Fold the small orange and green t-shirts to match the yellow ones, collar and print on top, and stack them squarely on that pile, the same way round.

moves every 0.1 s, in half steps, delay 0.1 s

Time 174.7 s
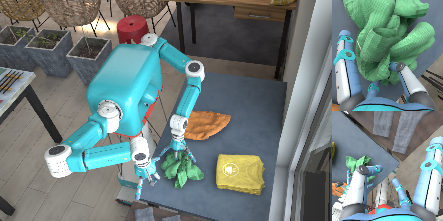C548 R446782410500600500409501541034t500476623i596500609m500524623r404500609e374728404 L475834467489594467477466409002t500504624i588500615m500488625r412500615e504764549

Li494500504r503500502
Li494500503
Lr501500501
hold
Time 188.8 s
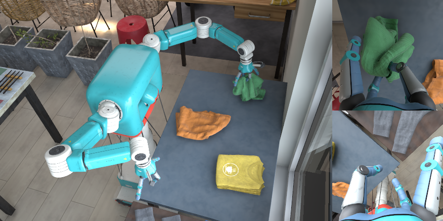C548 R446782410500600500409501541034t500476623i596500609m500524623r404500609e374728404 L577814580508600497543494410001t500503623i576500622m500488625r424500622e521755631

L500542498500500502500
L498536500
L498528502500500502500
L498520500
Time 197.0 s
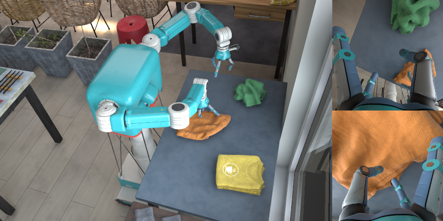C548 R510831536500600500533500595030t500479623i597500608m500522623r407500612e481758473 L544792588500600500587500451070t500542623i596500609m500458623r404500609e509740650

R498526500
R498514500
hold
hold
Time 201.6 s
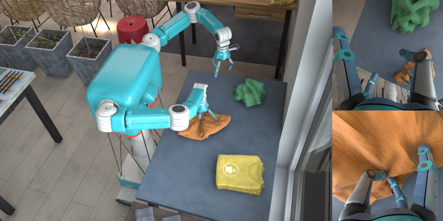C548 R509838536500600500533500594000t500493621i581500619m500506621r416500618e481762474 L544792588500600500587500451070t500542623i596500609m500458623r404500609e509740650

hold
hold
hold
Ri496500502
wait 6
R498490500
R498480498502500498500
R499466496506500497500
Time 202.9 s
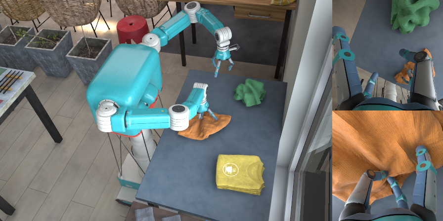C548 R509837536500600500533500595000t500493621i577500621m500506621r416500618e481762474 L544792588500600500587500451070t500542623i596500609m500458623r404500609e509740650

R497454492506502497500
R494448491506502497500
R494448489506500497500
R494448487508500499500
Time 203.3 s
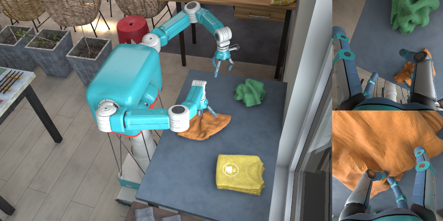C548 R509828534502600504533495594000t500493621i576500622m500506621r416500618e481757469 L544792588500600500587500451070t500542623i596500609m500458623r404500609e509740650

R493452483508500499500
R491454479508500497500
R488454478508500497500e493472459
R488454474510500496500e491474455
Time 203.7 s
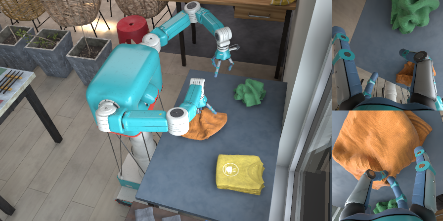C548 R507818530504599510533489594000t500493621i576500622m500506621r416500618e480752460 L544792588500600500587500451070t500542623i596500609m500458623r404500609e509740650

R485456472510500498500e489480453
R488464476508500499500e488480459
R489478483e492490475
R495488493502500498500
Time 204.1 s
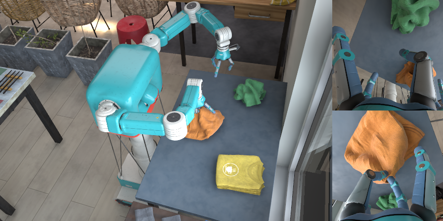C548 R505810525506599516533483593000t500493621i576500622m500506621r416500618e478747451 L544791588500600500587500451070t500542623i596500609m500458623r404500609e509740650

hold
R500496500500500500500
hold
hold
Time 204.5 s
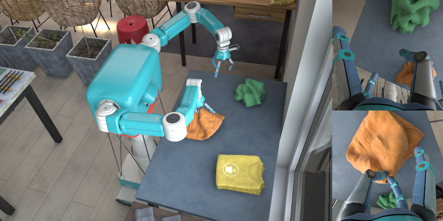C548 R505810524506598516533483593000t500493621i576500622m500506621r416500618e477747449 L544792588500600500587500451070t500542623i596500609m500458623r404500609e509740650

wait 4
R498498500
hold
hold
hold
R495490495502500500500
R494482487
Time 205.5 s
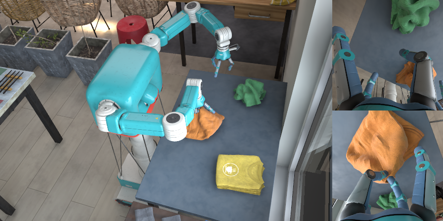C548 R505810524506598516533483593000t500493621i576500622m500506621r416500618e477747449 L544792588500600500587500451070t500542623i596500609m500458623r404500609e509740650

R490470477504498497500
R485464470508498497500
R482464464508500499500
R482466462508500499500
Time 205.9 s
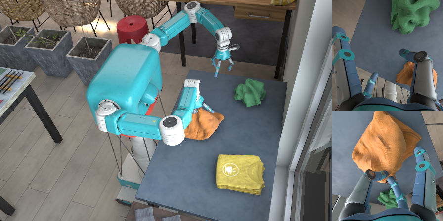C548 R502804519507598521532478592000t500493621i576500622m500506621r416500618e475745442 L544792588500600500587500451070t500542623i596500609m500458623r404500609e509740650

R484470462508500499500
R484474462508500497500
R481476458506500497500
R481478456506500499500
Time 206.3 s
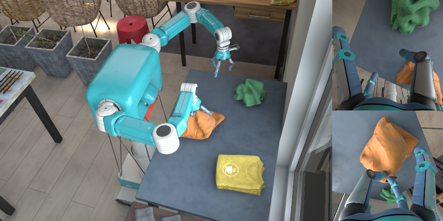C548 R499798511509596526532473591000t500493621i576500622m500506621r416500618e469743432 L544792588500600500587500451070t500542623i596500609m500458623r404500609e509740650

R483480456508500499500
R483484456508500497500e460496454
R484488464506500497500e466496463
R488492476504500499500e476496475
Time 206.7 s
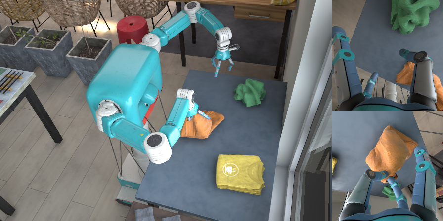C548 R496795501511595531531467589000t500493621i576500622m500506621r416500618e461742421 L544792588500600500587500451070t500542623i596500609m500458623r404500609e509740650

R494494489e488500488
hold
hold
hold
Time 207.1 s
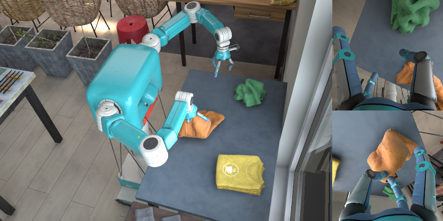C548 R495794499511594532531466589000t500493621i576500622m500506621r416500618e457742417 L544792588500600500587500451070t500542623i596500609m500458623r404500609e509740650

hold
hold
hold
hold
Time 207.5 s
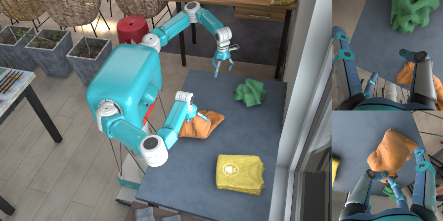C548 R495794499511594532531466589000t500493621i576500622m500506621r416500618e458742417 L544792588500600500587500451070t500542623i596500609m500458623r404500609e509740650

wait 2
R495498493
R494498485502500498500
R490498475504500497500
R487500468504500497500
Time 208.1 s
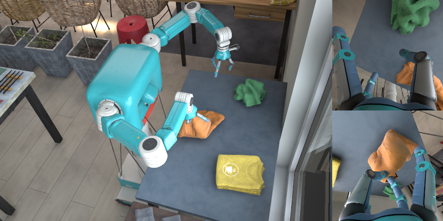C548 R494794498511594532531466589000t500493621i576500622m500506621r416500618e456742416 L544792588500600500587500451070t500542623i596500609m500458623r404500609e509740650

R482502460506500499500
R479502455506500499500
R478506451506500497500
R478508449506500497500
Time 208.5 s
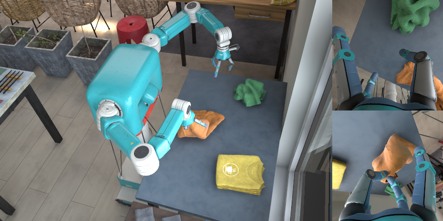C548 R491795490512592536531462587000t500493621i576500622m500506621r416500618e447744409 L544792588500600500587500451070t500542623i596500609m500458623r404500609e509740650

R478510451508498497500
R478510451508500497500
R480514452506500497500
R480516452504500499500
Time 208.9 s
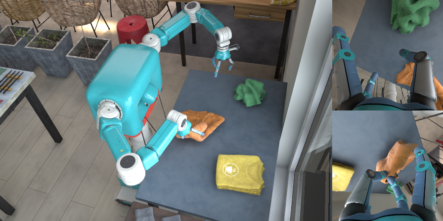C548 R486798479514590541529457585000t500493621i576500622m500506621r416500618e434746401 L544792588500600500587500451070t500542623i596500609m500458623r404500609e509740650

R481522454504500499500e447500482
R479528457504500499500
R481534458
R481538458504500499500
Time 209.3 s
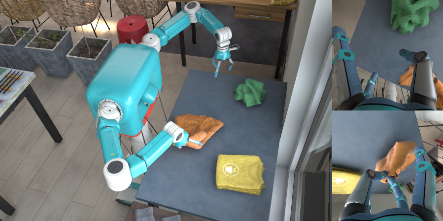C548 R482803469515589544529454584000t500493621i576500622m500506621r416500618e422747397 L544792588500600500587500451070t500542623i596500609m500458623r404500609e509740650

R484540460504500497500
R482542462504500497500
R482542464
R482540464502500500500
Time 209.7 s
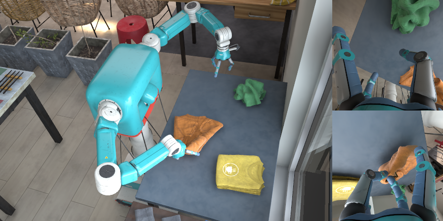C548 R479812461516587546528451583000t500493621i576500622m500506621r416500618e413749395 L544792588500600500587500451070t500542623i596500609m500458623r404500609e509740650

R485540466498500500500
R483540468494500501500
R483540472492500503500
R486538476492500503500
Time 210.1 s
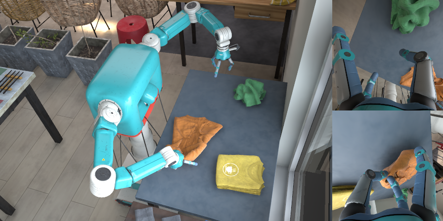C548 R475821453516588545528452583000t500493621i576500622m500506621r416500618e408752394 L544792588500600500587500451070t500542623i596500609m500458623r404500609e509740650

R489534480494500501500
R491528483494500501500
R492520489
R495514493
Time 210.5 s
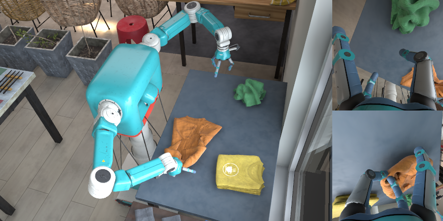C548 R473829448514590541529457585000t500493621i576500622m500506621r416500618e407754394 L544792588500600500587500451070t500542623i596500609m500458623r404500609e509740650

R497506496498500500500
R498500498
hold
hold
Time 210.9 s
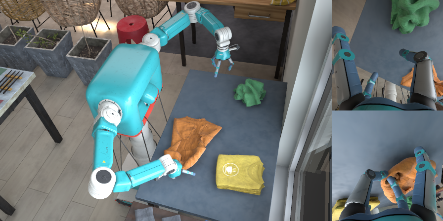C548 R472831447514591540529458586000t500493621i576500622m500506621r416500618e407755394 L544792588500600500587500451070t500542623i596500609m500458623r404500609e509740650

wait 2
Rt500525479m500466465
Rt500518486i504500498m500473476r497500498
Rt500501497i512500493m500494494r496500497
Rt500487502i515500491m500513501r492500494
Rt500484503i514500491m500518503
Rt500484503i511500492m500521504r493500494
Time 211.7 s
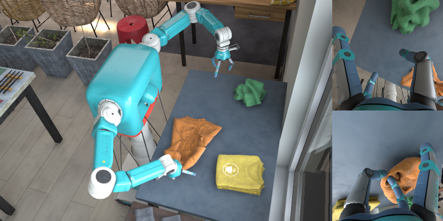C548 R472831447514591540529458586009t500487621i587500615m500510620r412500616e407754394 L544792588500600500587500451070t500542623i596500609m500458623r404500609e509740650

Rt500493501m500511502
Rt500499500m500503500
Ri502500498m500499500r496500497
hold
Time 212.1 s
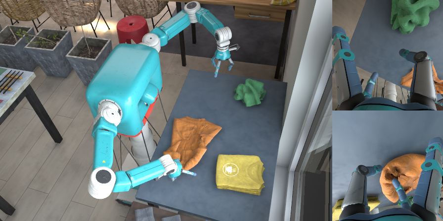C548 R472831447514591540529458586034t500477623i595500609m500524623r410500614e407754394 L544792588500600500587500451070t500542623i596500609m500458623r404500609e509740650

hold
Rr497500497
Rr497500497
Rr497500497
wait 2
R494496487
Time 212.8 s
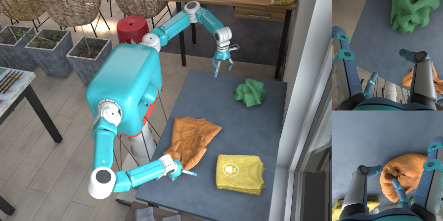C548 R472831447514591540529458586032t500477623i596500608m500523623r407500611e407754394 L544792588500600500587500451070t500542623i596500609m500458623r404500609e509740650

R488494474498502502500
R484488462494502503500
R482482462492500503500
R484472476486490502500
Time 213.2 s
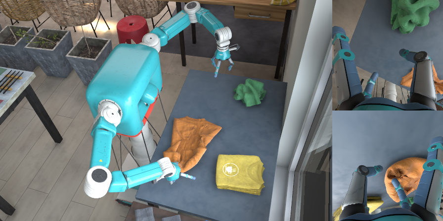C548 R470830441513592537531461587032t500477623i596500608m500523623r407500611e403752394 L544792588500600500587500451070t500542623i596500609m500458623r404500609e509740650

R489460496482480499500
R489446510480474499500
R486436514480474499500
R486434516480474499500e509468505
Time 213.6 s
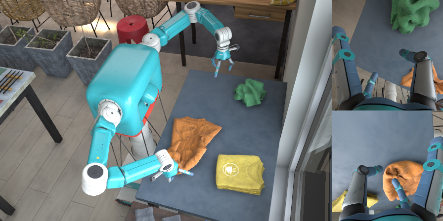C548 R467821440508596526517473595032t500477623i596500608m500523623r407500611e402747394 L544792588500600500587500451070t500542623i596500609m500458623r404500609e509740650

R487438518480474501500
R489448520482472501500
R490458524484470501500
R491464532488470500500
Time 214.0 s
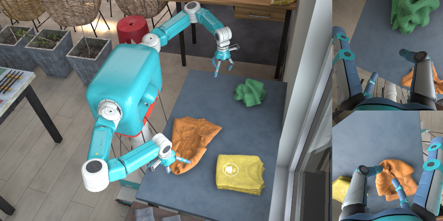C548 R464809444504599514497486599032t500477623i596500608m500523623r407500611e404742395 L544792588500600500587500451070t500542623i596500609m500458623r404500609e509740650

R496468541490468502500
R500472551490468502500
R503476558490468502500
R505480558490472502500
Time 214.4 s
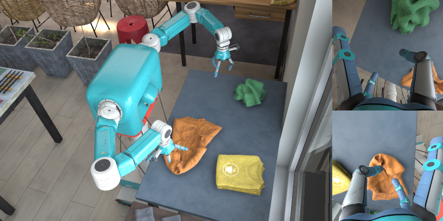C548 R464803453501600506474494596032t500477623i596500608m500523623r407500611e414741396 L544792588500600500587500451070t500542623i596500609m500458623r404500609e509740650

R504484554492476501500
R503490542494482499500
R501494530496488501500
hold
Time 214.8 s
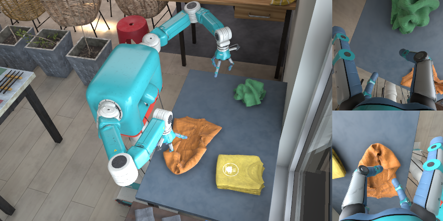C548 R465800463500600500459500591032t500477623i596500608m500523623r407500611e429743399 L544792588500600500587500451070t500542623i596500609m500458623r404500609e509740650

R499498504500498500500
hold
hold
R504510512500504500500
